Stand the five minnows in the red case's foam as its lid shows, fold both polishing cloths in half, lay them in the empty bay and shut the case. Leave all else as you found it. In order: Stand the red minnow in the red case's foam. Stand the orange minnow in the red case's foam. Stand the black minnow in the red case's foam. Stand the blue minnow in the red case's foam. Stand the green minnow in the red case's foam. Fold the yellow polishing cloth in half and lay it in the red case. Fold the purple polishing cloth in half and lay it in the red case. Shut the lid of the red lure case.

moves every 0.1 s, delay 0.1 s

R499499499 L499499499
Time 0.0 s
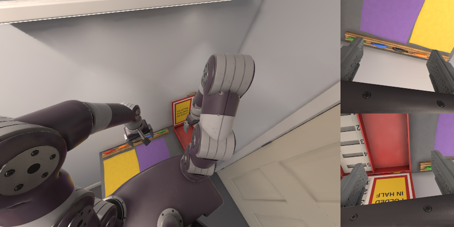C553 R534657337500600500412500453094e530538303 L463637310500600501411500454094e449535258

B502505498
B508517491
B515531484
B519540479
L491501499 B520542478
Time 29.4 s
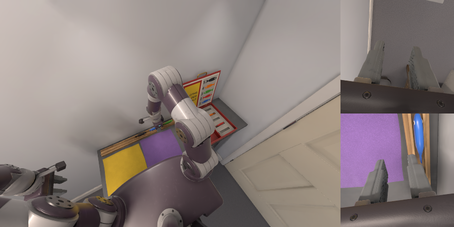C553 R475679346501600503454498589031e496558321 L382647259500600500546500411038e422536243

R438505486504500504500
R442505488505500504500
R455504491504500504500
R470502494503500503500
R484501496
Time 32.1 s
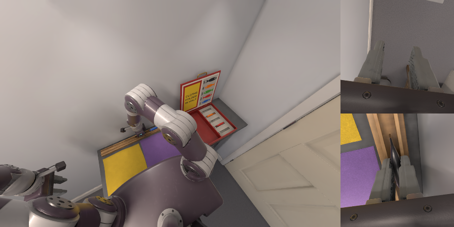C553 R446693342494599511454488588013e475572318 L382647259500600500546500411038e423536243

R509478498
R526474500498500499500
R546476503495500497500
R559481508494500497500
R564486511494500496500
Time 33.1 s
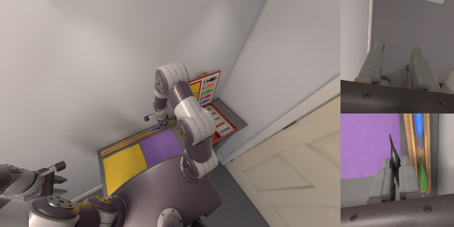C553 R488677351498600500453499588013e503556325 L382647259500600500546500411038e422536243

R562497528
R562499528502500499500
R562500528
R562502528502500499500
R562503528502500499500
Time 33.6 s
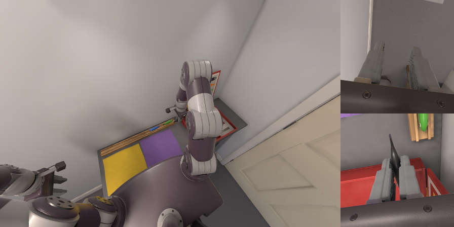C553 R522677367498600501453498588013e527558333 L382647259500600500546500411038e422536243

R561503529503500500500
R560502528
R560503528502501500500
R560503528503501499500
R556505528
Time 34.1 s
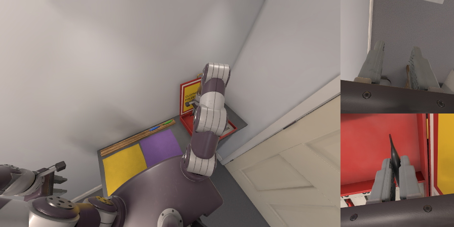C553 R550678381496600504454495588013e542564338 L382647259500600500546500411038e422536243

R550507528502500500500
R540510527
R533512526
R524511523
R518509518
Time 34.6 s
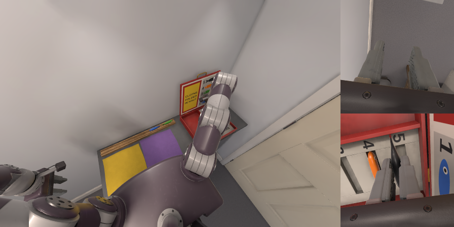C553 R575684396495600505454493589013e557582345 L382647259500600500546500411038e422536243

R509505510
hold
R500499500
hold
R500501498
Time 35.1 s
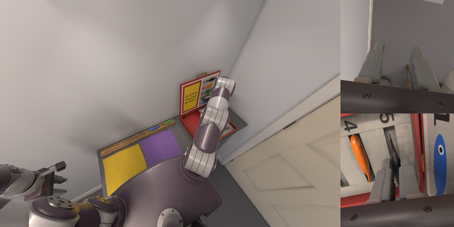C553 R578686400496600506454493588013e558585346 L382647259500600500546500411038e422536243

R500508498500500499500
R501514498
R501516499
R501513499
R499510498
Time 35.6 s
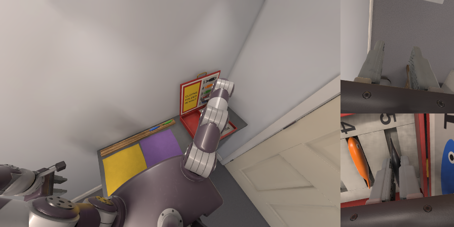C553 R579692400497600506454493589013e559590347 L382647259500600500546500411038e422536243

R498507498
R498504498
R499501499501500500515
R499501499500500500511
hold
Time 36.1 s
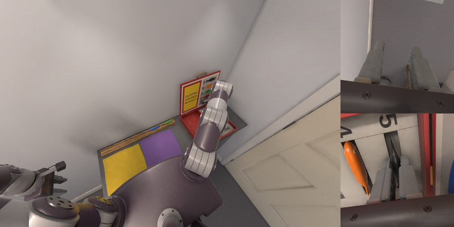C553 R578694400497600507454493588026e559591348 L382647259500600500546500411038e422536243

hold
hold
hold
hold
R499490497
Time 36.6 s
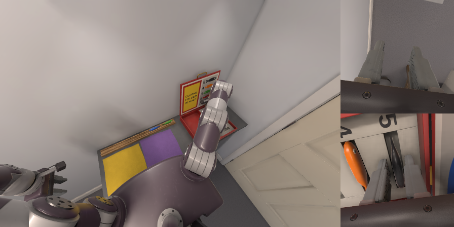C553 R578694400497600506454493588024e558591348 L382647259500600500546500411038e422536243

R497479494500500500505
R486470485499500499500
R471471474496500498508
R457477467496500498500
R448485466496500499500
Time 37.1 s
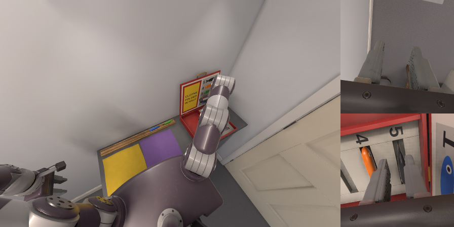C553 R570683393499600503454497589024e551575343 L382647259500600500546500411038e422536243

R443491467
R443494469
R442495469
R442495469
R441494469
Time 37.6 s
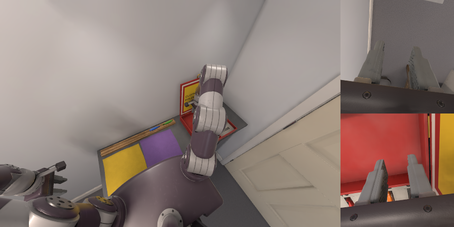C553 R541679377501600501454499589032e534562337 L382647259500600500546500411038e422536243

R440495470
R441496472500500501500
R440498473500500502500
R439500476501500502500
R438502479502500503500
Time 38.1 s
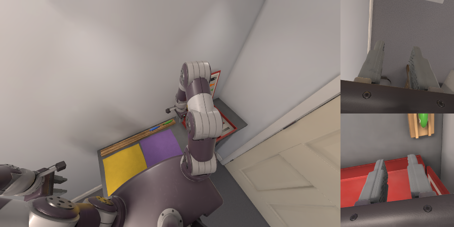C553 R510678362500600502454498589032e515557330 L382647259500600500546500411038e422536243

R438504482503500503500
R436506485504500504500
R438507487504500504500
R443507488504500504500
R455506490503500503500
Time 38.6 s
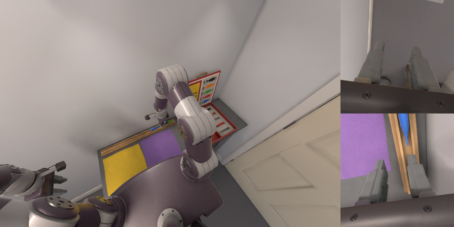C553 R482680355497600508454492588032e499559325 L382647259500600500546500411038e423536243

R469504493502499503500
R484501496
R495500498
hold
hold
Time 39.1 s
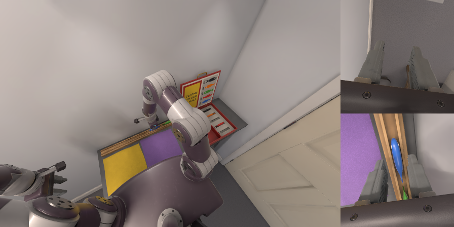C553 R468682352494599511453488588032e491562322 L382647259500600500546500411038e423536243

hold
hold
hold
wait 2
R506507502500501500493
R510514505
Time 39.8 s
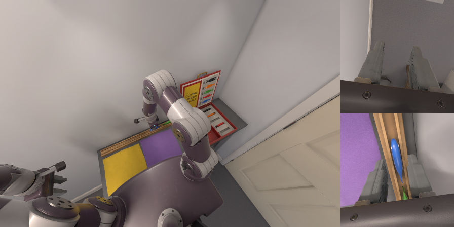C553 R468683353494599511454487588029e491563323 L382647259500600500546500411038e423536243

R510517506500500500497
R507517504
R504515502e495511510 Le500501500
R502512501
R501506501
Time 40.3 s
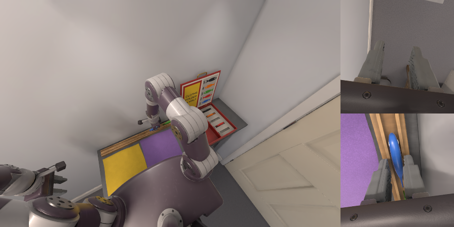C553 R471691355494599511454488588022e490569329 L382647259500600500546500411038e423536243

R501502500501500500500
hold
hold
hold
R500499500500500500494
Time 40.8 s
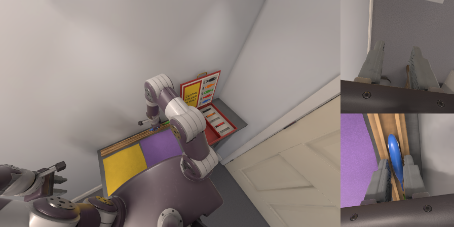C553 R471693355494599511454487588022e490570329 L382647259500600500546500411038e423536243

hold
R501499499500500500494
hold
R501499499500500500495
hold
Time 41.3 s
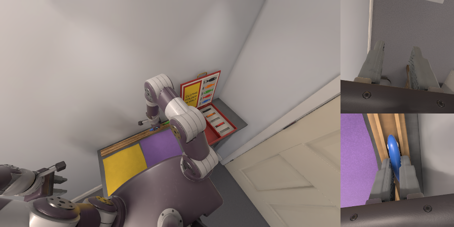C553 R471693355494599511454488588013e490570329 L382647259500600500546500411038e423536243

hold
R501500500
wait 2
R503488498
R508477496
R526474493498500499500
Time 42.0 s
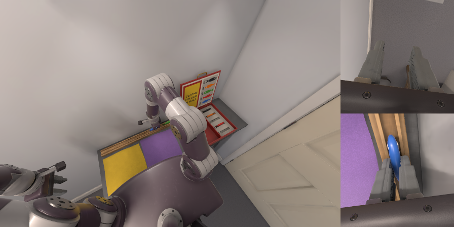C553 R472688354494599512454487588013e492566326 L382647259500600500546500411038e423536243

R546477492496500498500
R560481492495500498500
R564486492495501497500
R567488492495501497500
R568490492495500497500
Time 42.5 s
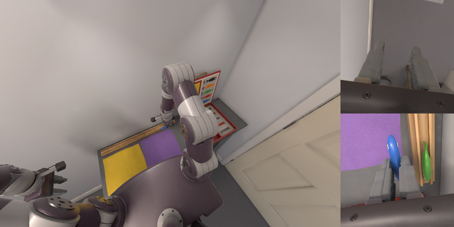C553 R500679351497600504454495589013e510555326 L382647259500600500546500411038e422536243

R568492493496500497500
R568495493
R568498494499500497500
R569501495
R568502495
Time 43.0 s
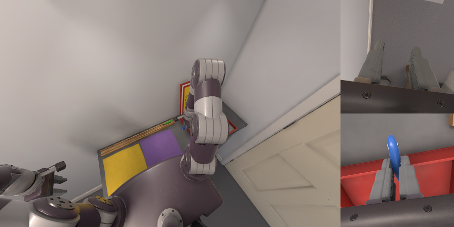C553 R535677348499600501454499589013e533553325 L382647259500600500546500411038e422536243

R567502496
R568502496
R568503495
R568502495
R568502496499501498500
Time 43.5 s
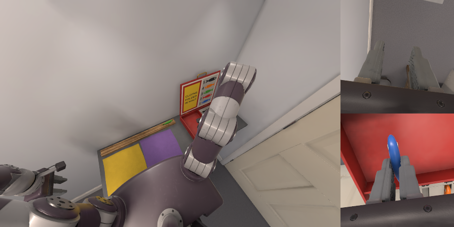C553 R569678346499600501454499589013e555556322 L382647259500600500546500411038e422536243

R564504498
R559506501
R551509507
R542512511
R532512512
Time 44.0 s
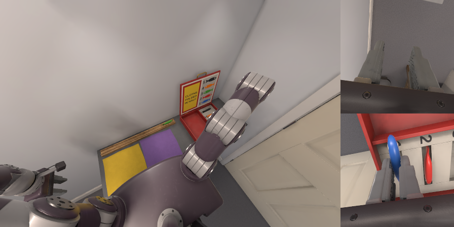C553 R596683349499600500454500589013e571565322 L382647259500600500546500411038e422536243

R523510510
R513505506
R504502502
hold
hold
